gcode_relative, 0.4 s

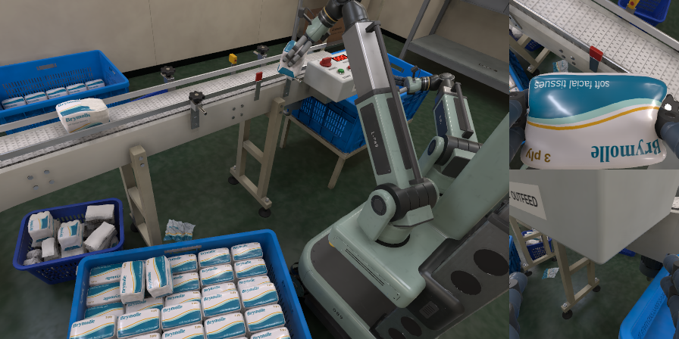R 482 -389 760, 70 66 -28, 69 -72 2, 126, tips 0 -75 146, 12 74 147, -12 74 147. L 610 96 950, 46 24 -86, 51 -86 3, 96, tips 0 58 145, 12 -55 146, -12 -56 146. Camera -90 885 1389, 52 -51 -69, -62 -78 11

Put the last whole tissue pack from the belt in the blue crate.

T2 G91 G1 X-5.2 Y36.5 Z-35.6 A0.0 B-0.1 C1.9 S81.1
